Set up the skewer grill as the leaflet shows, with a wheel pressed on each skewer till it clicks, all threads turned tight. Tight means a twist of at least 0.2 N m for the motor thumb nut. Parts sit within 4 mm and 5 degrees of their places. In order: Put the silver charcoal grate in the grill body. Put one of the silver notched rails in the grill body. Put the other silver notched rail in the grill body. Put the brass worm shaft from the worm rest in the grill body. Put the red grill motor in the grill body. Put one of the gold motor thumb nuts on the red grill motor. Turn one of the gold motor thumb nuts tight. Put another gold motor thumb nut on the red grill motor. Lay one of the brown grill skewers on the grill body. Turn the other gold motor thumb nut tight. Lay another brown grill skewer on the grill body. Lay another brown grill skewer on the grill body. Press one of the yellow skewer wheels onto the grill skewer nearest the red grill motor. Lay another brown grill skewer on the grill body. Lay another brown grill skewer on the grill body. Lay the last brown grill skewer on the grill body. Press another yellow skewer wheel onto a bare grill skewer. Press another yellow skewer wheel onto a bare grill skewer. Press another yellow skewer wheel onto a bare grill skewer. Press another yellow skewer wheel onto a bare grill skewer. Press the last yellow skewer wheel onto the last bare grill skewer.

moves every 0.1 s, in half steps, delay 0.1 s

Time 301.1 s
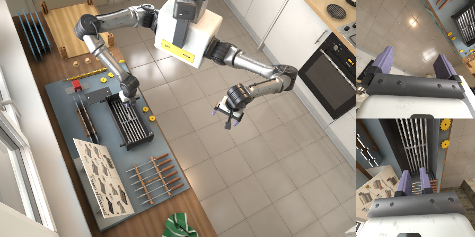C560 R485841456500600500589500546022e431759506 L594768405500600500411500546094e660743449

R500494500
hold
hold
hold
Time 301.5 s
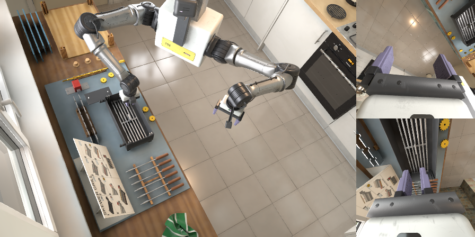C560 R485840456500600500589500546022e431756506 L594766405500600500411500546094e660740449

R500498500
R498500500
R490506500
R477514500
R457528500 L500500500
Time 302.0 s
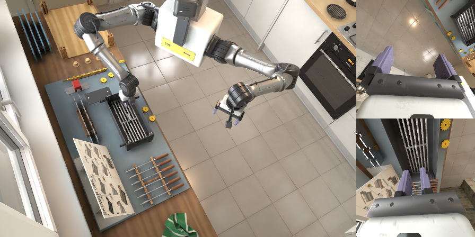C560 R483841456500600500589500546022e431757506 L594766405500600500411500546094e660740449

R438540501
R421552499
R413556497
R409560498
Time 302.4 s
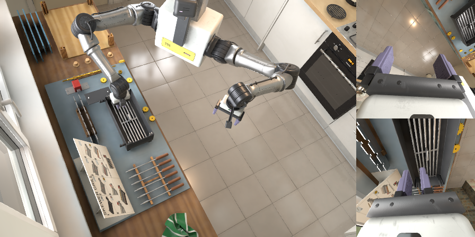C560 R468851456500600500589500546022e424765512 L594766405500600500411500546094e660740449

R407560499e466556537
R407560500e470556536
R407562500
R407560499
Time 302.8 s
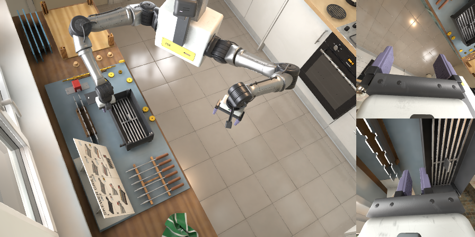C560 R451862456500600500589500546022e419773518 L594767405500600500411500546094e660740449

R409558498
R413558499
R421556499
R436548500
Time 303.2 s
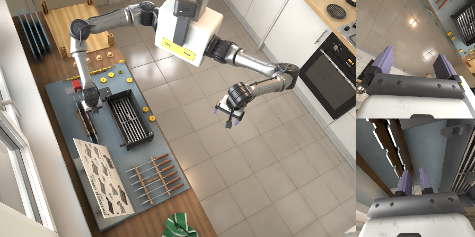C560 R432874456500600500589500546022e417782522 L594766405500600500411500546094e660740449

R456536499
R477524500
R491514498
hold
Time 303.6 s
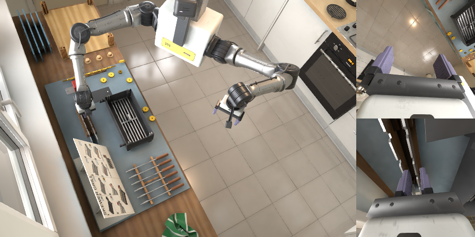C560 R425881456500600500589500546022e417788523 L594766405500600500411500546094e660740449

hold
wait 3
R500506500
R498516500
R500528500
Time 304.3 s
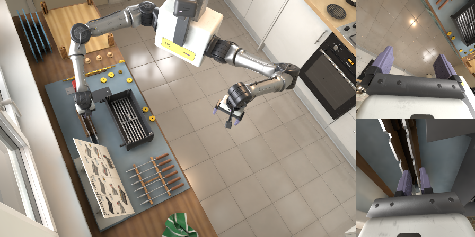C560 R424882456500600500589500546022e417789522 L594766405500600500411500546094e660740449

R500536502
R500538500
R500534500500500502478
R500524500
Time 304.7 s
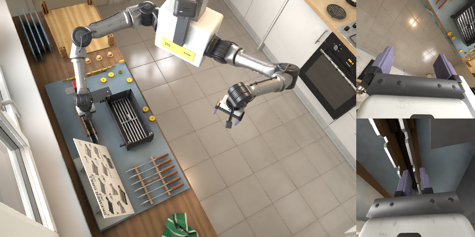C560 R424889456500600500589500546022e418793521 L594766405500600500411500546094e660740449

R500514500
hold
hold
hold
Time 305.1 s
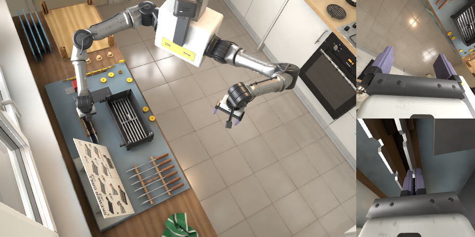C560 R424892456499600500589500546004e419795520 L594766405500600500411500546094e660740449

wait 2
R500488500
R500472500e495476503
R500444498e490456509
R500422500
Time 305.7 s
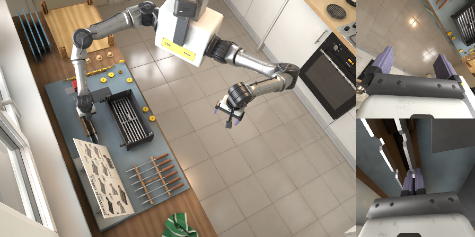C560 R424890456499600500589501546004e419793520 L594766405500600500411500546094e660740449

R507406502
R517402510
R538414519500500498500
R559434531
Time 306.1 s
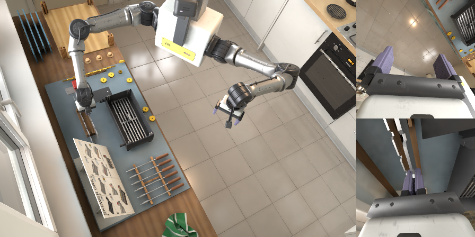C560 R426872457499600500589501546004e415782525 L594766405500600500411500546094e660739449

R581454544e486478534
R593466551500498498500e487492532
R600474555e493494520
R602476555498500499500e498486507
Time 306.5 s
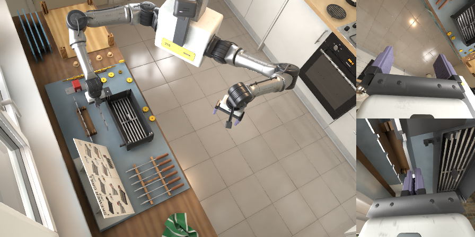C560 R441861465500600499588500547004e412776531 L594767405500600500411500546094e660740449

R602482555e504488493
R602488555
R603496557500500498500
R602496555
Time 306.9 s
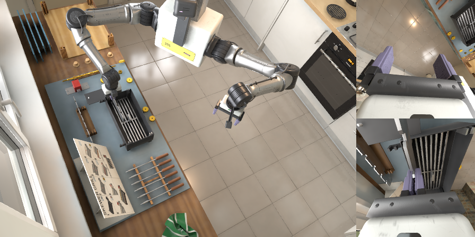C560 R462858476500600498589501546004e413774531 L594767405500600500411500546094e660740449

R593500549
R581500544500500498500e520508458
R557500531
R535500518
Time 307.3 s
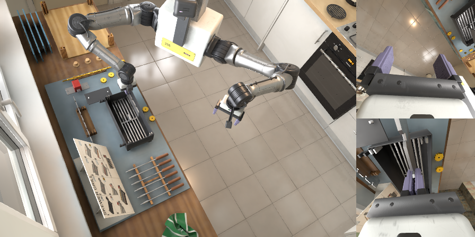C560 R481858487501600497589500546004e416776524 L594766405500600500411500546094e660740449

R515500509
hold
R500498500
hold
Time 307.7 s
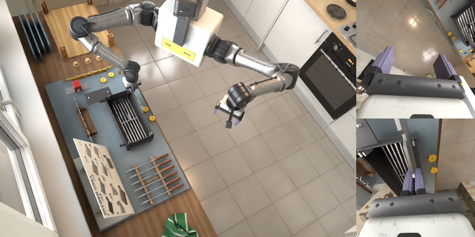C560 R486858489501600497589500546004e417777521 L594766405500600500411500546094e660740449

hold
R511500477500498500500
R525500451
R539502424
R545502415
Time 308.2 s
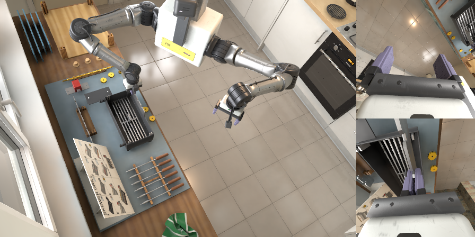C560 R488858485501600497588500547004e420778517 L594766406500600500411500546094e660740449

R544504419e551504434
R538504429e544500446
R527506450
R517508469
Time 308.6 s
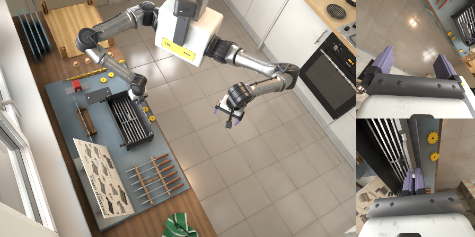C560 R497859468501600497588500547004e430779503 L594766405500600500411500546094e660739449

R507514486
R503516495
R500518498
R500520500
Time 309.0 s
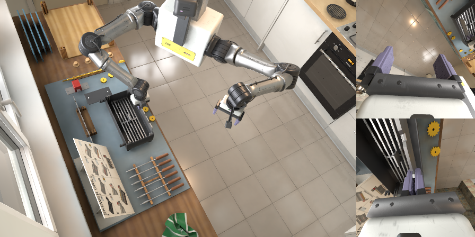C560 R499862464502600497588500547004e433781500 L594766405500600500411500546094e660739449

R500518500
R498514500
R497512505
R496510507
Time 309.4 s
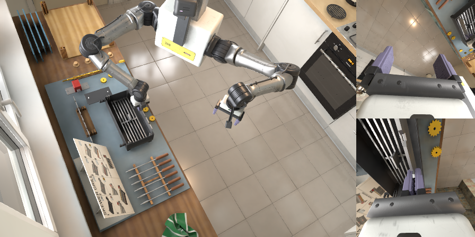C560 R499865464502600495588500547004e433784500 L594766405500600500411500546094e660739449

R496512507
R497514505
R502514500
R502518500502498501500
